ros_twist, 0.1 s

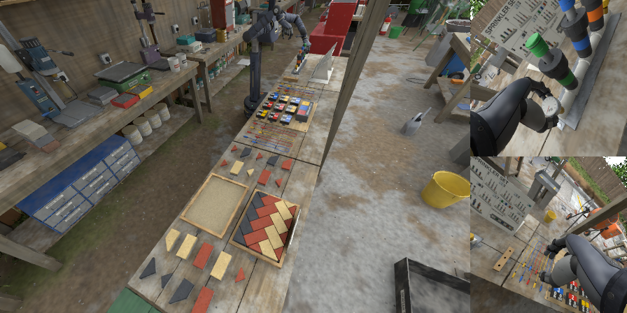R 367 -479 420, 1 0 -100, 100 -1 1, 34, tips 15 22 124, 23 71 126, 6 71 126, -10 41 66, -21 39 59. L 438 191 94, 0 1 -100, -82 57 0, 38, tips 15 -19 124, 23 -73 125, 6 -72 125, -10 -43 56, -22 -42 51. Base. Camera 875 -2417 959, -35 60 -72, 89 45 -5

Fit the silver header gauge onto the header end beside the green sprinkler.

right_twist: {linear: {x: 0.000, y: 0.000, z: 0.000}, angular: {x: 0.00, y: 0.00, z: 0.00}}
right_gripper: {position: 0.034}
right_thumb: {thumb_x: 0.000, thumb_y: 0.000, thumb_z: 0.000}
right_index: {index_x: 0.000, index_y: 0.000, index_z: 0.000}
right_middle: {middle_x: 0.000, middle_y: 0.000, middle_z: 0.000}
right_ring: {ring_x: 0.000, ring_y: 0.000, ring_z: 0.000}
right_little: {little_x: 0.000, little_y: 0.000, little_z: 0.000}
left_twist: {linear: {x: 0.000, y: 0.000, z: 0.000}, angular: {x: 0.00, y: 0.00, z: 0.00}}
left_gripper: {position: 0.024}
left_thumb: {thumb_x: 0.000, thumb_y: 0.000, thumb_z: 0.000}
left_index: {index_x: 0.000, index_y: 0.000, index_z: 0.000}
left_middle: {middle_x: 0.000, middle_y: 0.000, middle_z: 0.000}
left_ring: {ring_x: 0.000, ring_y: 0.000, ring_z: 0.000}
left_little: {little_x: 0.000, little_y: 0.000, little_z: 0.000}
cmd_vel: {linear: {x: 0.000, y: 0.000}, angular: {z: 0.00}}
